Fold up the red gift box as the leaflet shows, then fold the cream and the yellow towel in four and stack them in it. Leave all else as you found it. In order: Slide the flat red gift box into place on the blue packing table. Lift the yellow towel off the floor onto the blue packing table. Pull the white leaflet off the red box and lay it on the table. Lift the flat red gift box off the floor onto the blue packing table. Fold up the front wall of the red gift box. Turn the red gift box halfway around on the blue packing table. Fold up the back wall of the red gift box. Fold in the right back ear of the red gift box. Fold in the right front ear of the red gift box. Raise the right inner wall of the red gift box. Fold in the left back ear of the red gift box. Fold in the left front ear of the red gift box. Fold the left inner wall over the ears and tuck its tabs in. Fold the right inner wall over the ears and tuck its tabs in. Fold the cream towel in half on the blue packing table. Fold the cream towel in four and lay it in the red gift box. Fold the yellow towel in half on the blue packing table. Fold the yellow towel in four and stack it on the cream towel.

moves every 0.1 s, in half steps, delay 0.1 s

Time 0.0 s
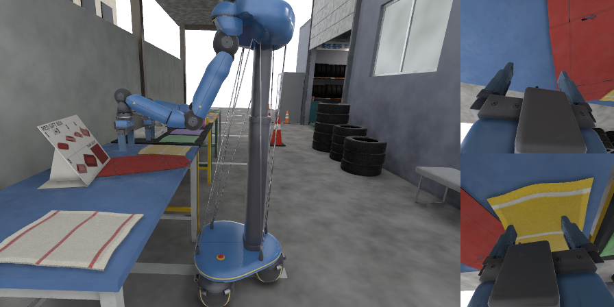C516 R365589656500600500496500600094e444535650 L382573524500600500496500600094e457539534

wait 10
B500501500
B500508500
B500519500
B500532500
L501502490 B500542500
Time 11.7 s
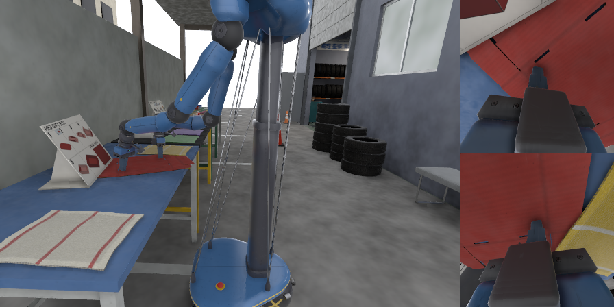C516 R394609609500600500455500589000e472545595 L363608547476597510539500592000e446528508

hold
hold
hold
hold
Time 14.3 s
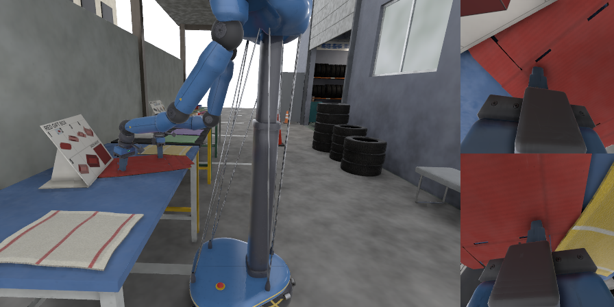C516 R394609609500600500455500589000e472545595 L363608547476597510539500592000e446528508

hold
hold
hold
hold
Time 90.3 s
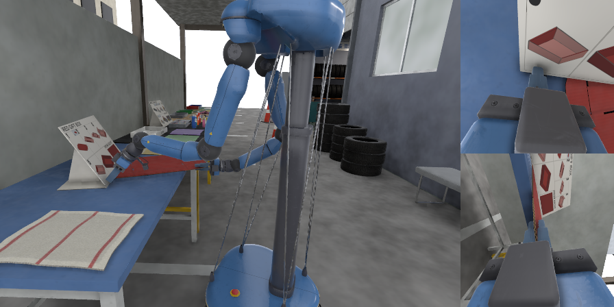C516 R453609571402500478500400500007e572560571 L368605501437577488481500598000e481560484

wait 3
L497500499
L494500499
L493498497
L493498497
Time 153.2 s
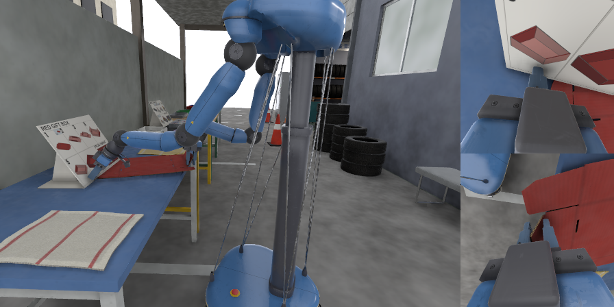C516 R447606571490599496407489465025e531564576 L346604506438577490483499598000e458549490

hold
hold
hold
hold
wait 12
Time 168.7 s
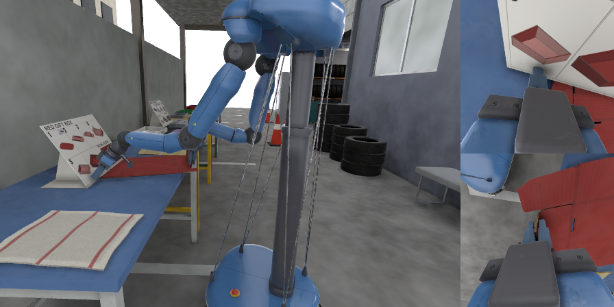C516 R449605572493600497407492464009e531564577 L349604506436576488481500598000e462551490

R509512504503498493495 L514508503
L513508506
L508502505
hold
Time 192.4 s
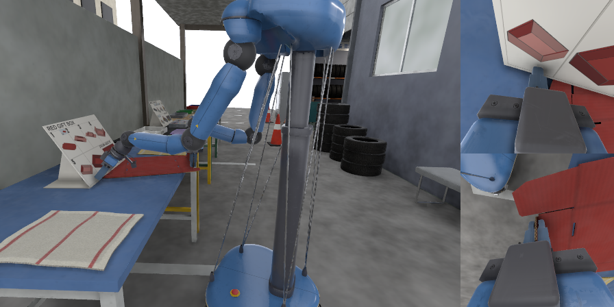C516 R450609573495600498407495464007e531564577 L352605507437576487480500598000e465553490

hold
hold
hold
hold
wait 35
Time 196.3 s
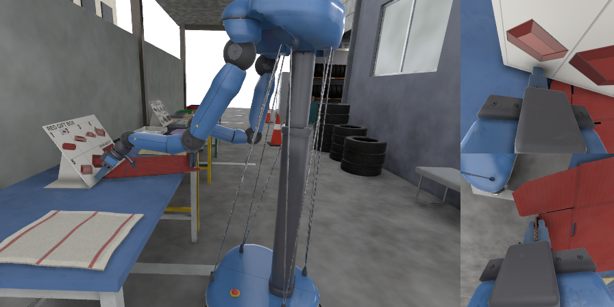C516 R450609573495600498407495464007e531564577 L352605507437576487480500598000e465553490

hold
hold
hold
hold
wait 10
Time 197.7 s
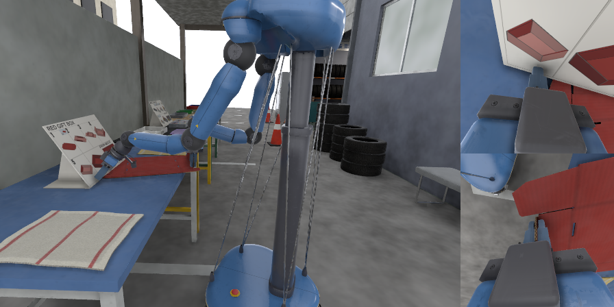C516 R450609573495600498407495464007e531564577 L352605507437576487480500598000e465553490

hold
hold
hold
hold
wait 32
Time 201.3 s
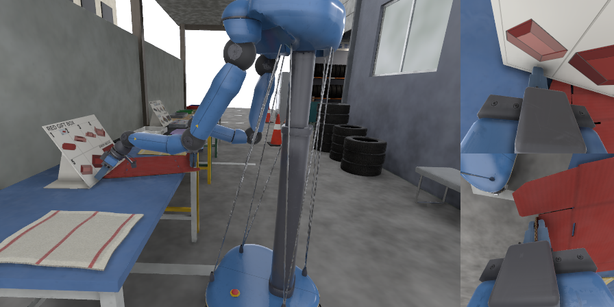C516 R450609573495600498407495464007e531564577 L352605507437576487480500598000e465553490

hold
hold
hold
hold
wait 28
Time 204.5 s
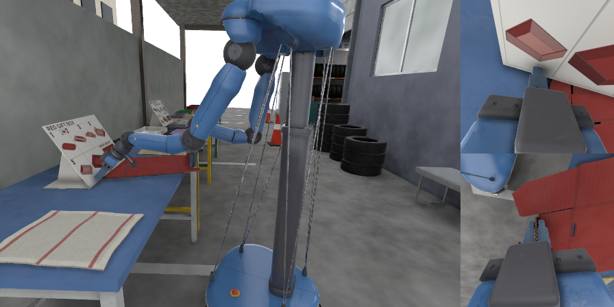C516 R450609573495600498407495464007e531564577 L352605507437576487480500598000e465553490

hold
hold
hold
hold
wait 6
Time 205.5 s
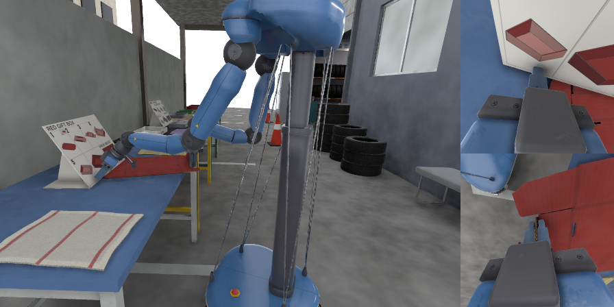C516 R450609573495600498407495464007e531564577 L352605507437576487480500598000e465553490

hold
hold
hold
hold
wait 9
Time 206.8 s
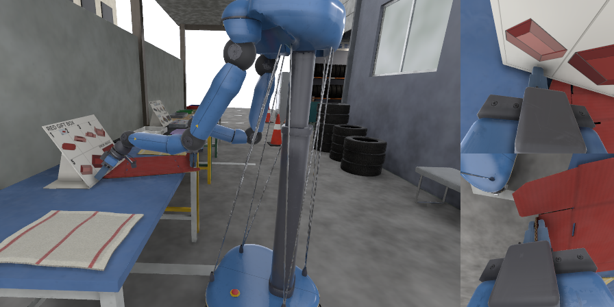C516 R450609573495600498407495464007e531564577 L352605507437576487480500598000e465553490

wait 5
L494502499
L491502496
L490502495
L487502494
L483502492
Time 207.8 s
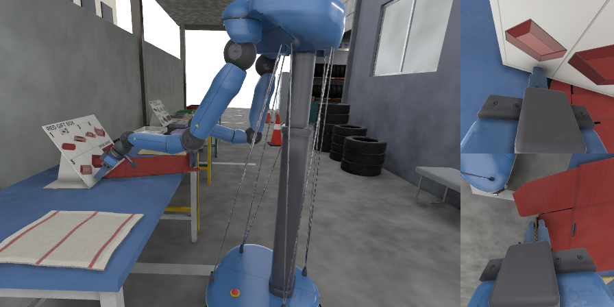C516 R450609573495600498407494464007e531564577 L352605507437577488481500598000e464552490

R504506502 L482502490
L484502489
L484504489
L481504488
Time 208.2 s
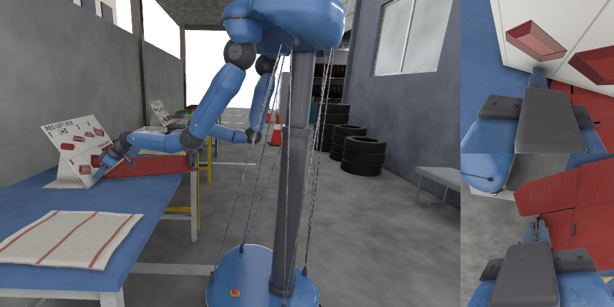C516 R449609572494600498407493464008e531564577 L350605507437577488481500598000e463551490

L480504487
L479504485
L476504484
R513508506 L476504484
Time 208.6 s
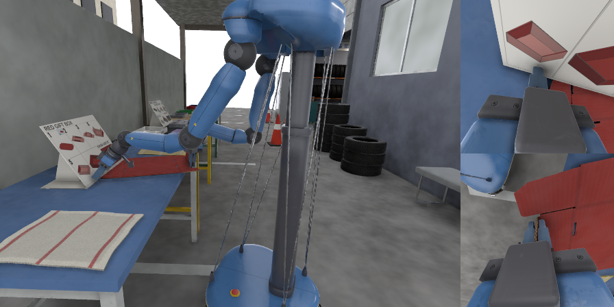C516 R449609572493600497407492464009e531564577 L349605507437577489482499598000e461551490

L475504483
L474504481
L472504482
L474504481
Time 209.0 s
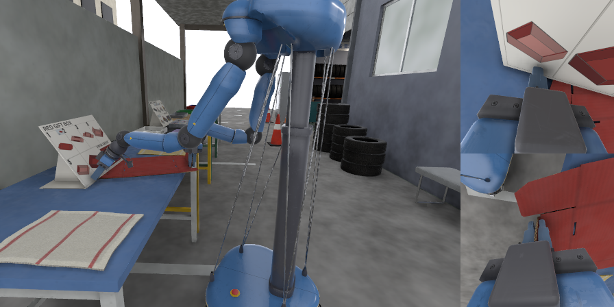C516 R448609572491600497407491464009e531564576 L348605506438577489482499598000e461550490

hold
hold
hold
hold
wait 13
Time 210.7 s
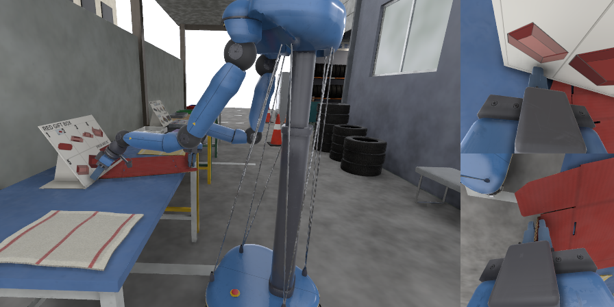C516 R448609572492600496407491464010e531564577 L348604506437577489482499598000e460550489

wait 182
L480506487
hold
hold
hold
hold
hold
hold
hold
hold
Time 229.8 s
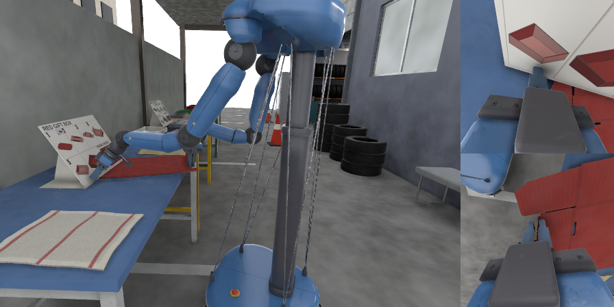C516 R448609572492600497407491464009e531564577 L348604506437577489482499598000e460550489

hold
hold
hold
hold
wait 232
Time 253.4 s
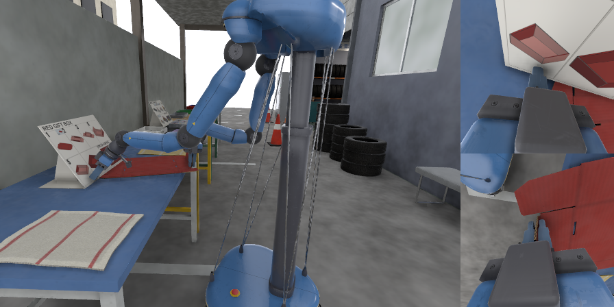C516 R448609572492600497407492464009e531564577 L347604506437577489482499598000e460550489

hold
hold
hold
hold
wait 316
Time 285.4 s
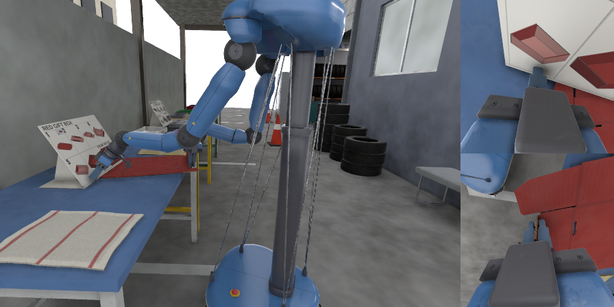C516 R448609572492600497407492465009e531564577 L347604505437577489481499598000e460550489

hold
hold
hold
hold
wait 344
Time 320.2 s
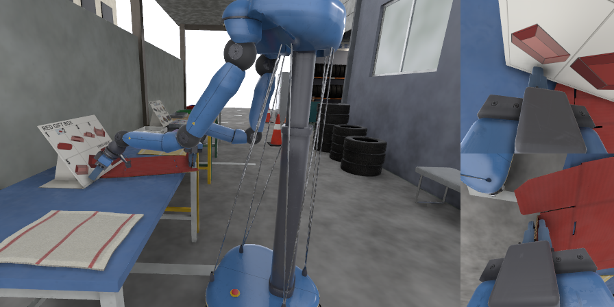C516 R449609572493600497407492465009e531564577 L347604505437577488481500598000e460550489

hold
hold
hold
hold
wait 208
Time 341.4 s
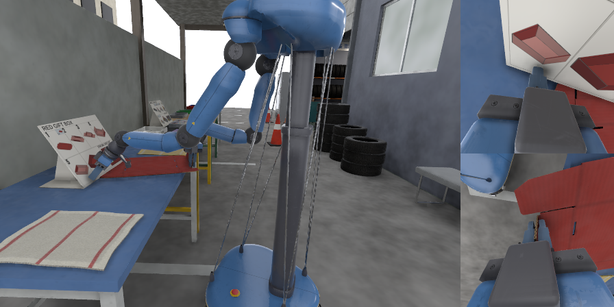C516 R449609572493600497407492465009e531564577 L347604505437577488481500598000e460550489

hold
hold
hold
hold
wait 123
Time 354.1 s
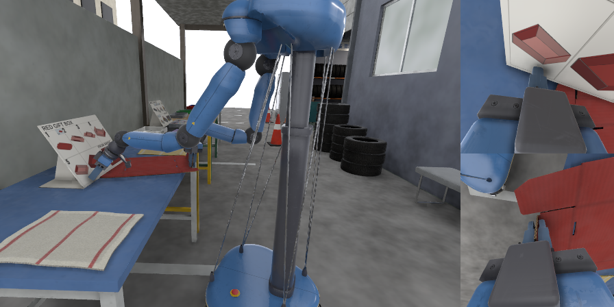C516 R449609572493600497407493465009e531564577 L347604505437577488481500598000e460550489

hold
hold
hold
hold
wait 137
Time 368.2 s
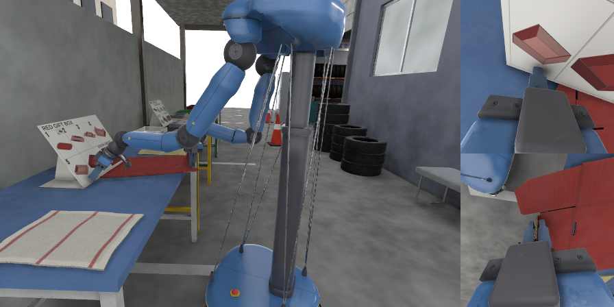C516 R449609572493600497407493465009e531564577 L347604505437577488481500598000e460550489

hold
hold
hold
hold
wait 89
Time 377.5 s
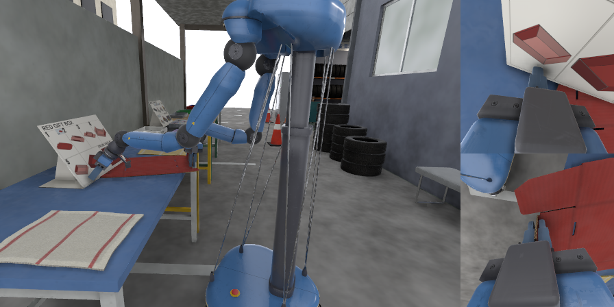C516 R449609572493600497407493465009e531564577 L347604505437577488481500598000e460550489

hold
hold
hold
hold
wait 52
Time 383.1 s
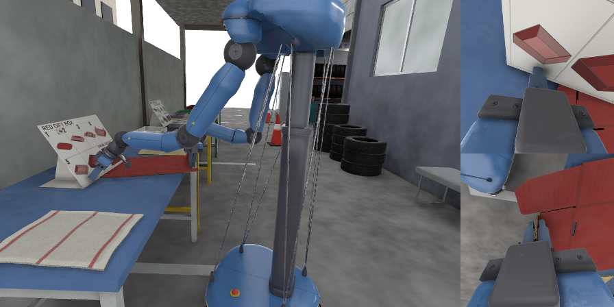C516 R449609572493600497407493465009e531564577 L347604505437577488481500598000e459550489

hold
hold
hold
hold
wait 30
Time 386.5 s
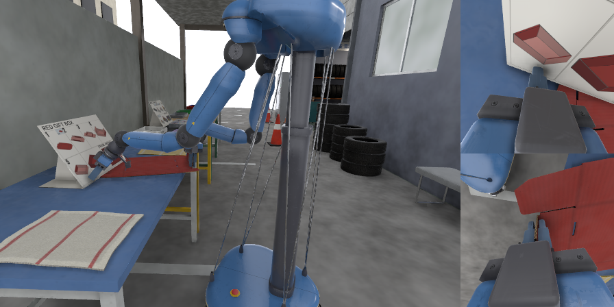C516 R449609572493600497407493465009e531564577 L347604505437577488481500598000e459550489

hold
hold
hold
hold
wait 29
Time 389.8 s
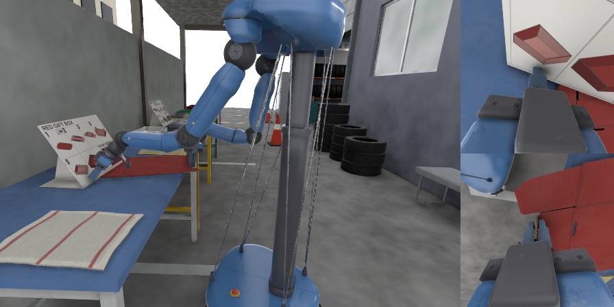C516 R449609572493600497407493465009e531564577 L347604505437577488481500598000e459550489

hold
hold
hold
hold
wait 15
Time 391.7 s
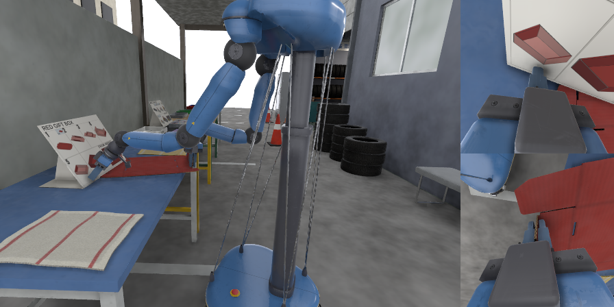C516 R449609572494600497407493465009e531564577 L347604505437577488481500598000e459550489

hold
hold
hold
hold
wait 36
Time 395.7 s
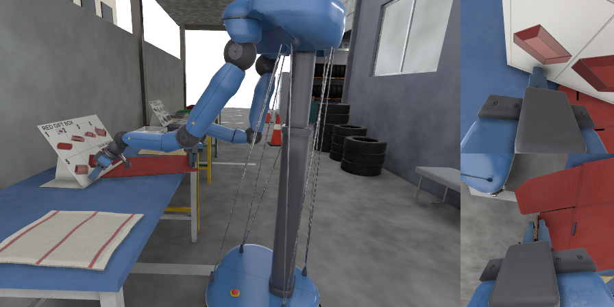C516 R449609572494600497407493465009e531564577 L347604505437577488481500598000e459550489

hold
hold
hold
hold
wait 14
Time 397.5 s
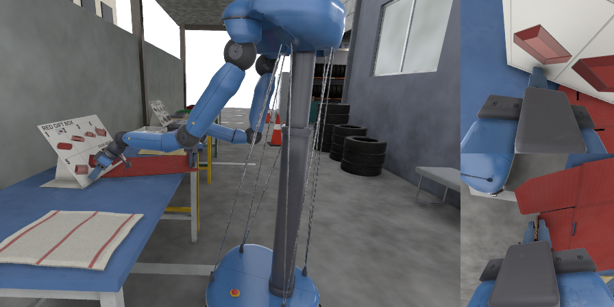C516 R449609572494600497407493465009e531564577 L347604505437577488481500598000e459550489

hold
hold
hold
hold
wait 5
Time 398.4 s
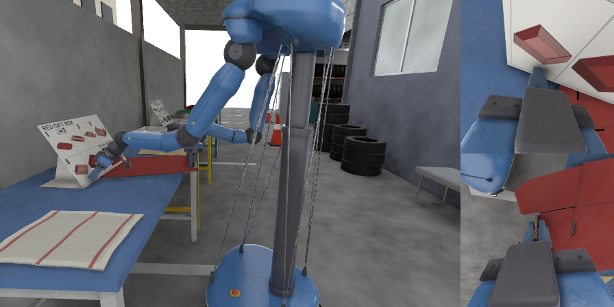C516 R449609572494600497407493465009e531564577 L347604505437577488481500598000e459550489

hold
hold
hold
hold
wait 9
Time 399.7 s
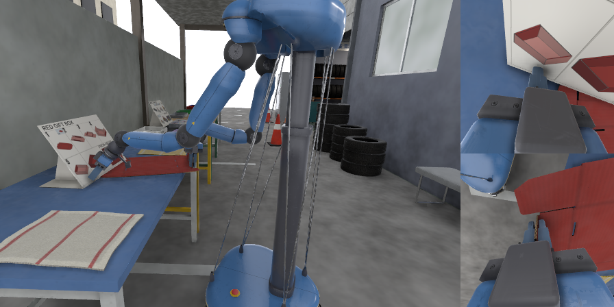C516 R449609572494600497407493465009e531564577 L347604505437577488481500598000e459550489

hold
hold
hold
hold
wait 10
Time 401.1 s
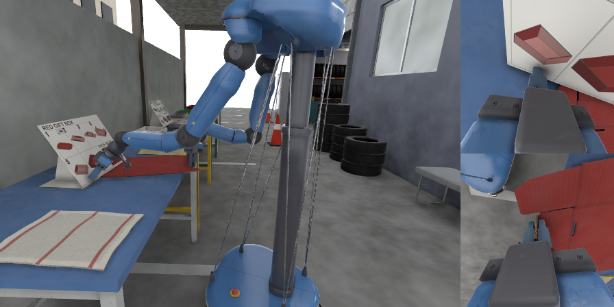C516 R449609572494600497407493465009e531564577 L347604505437577488481500598000e459550489

hold
hold
hold
hold
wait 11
